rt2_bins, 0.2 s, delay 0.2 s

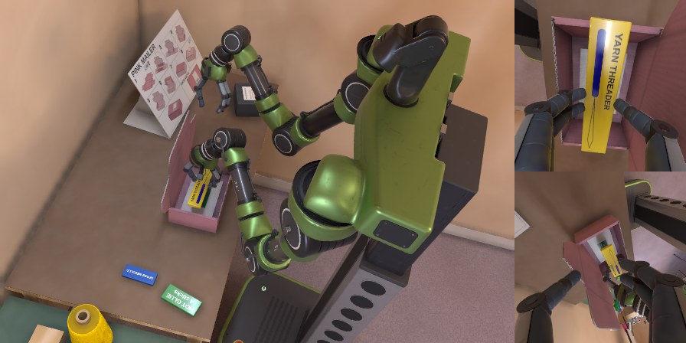R 532 -274 274, -19 44 -88, -96 10 26, 55, tips 0 -36 145, 12 36 146, -12 36 147. L 460 -89 129, -1 0 -100, 98 21 -1, 38, tips 0 27 144, 12 -27 146, -12 -28 146. Base. Camera 110 741 1372, 13 -60 -79, -91 -38 14

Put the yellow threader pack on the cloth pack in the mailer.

0 128 128 128 128 128 128 143 128 128 128 128 128 128 128 128 128 128 128 109 128 128 128 209 128 128 128 128 128 128 128 128 128 128 128 128
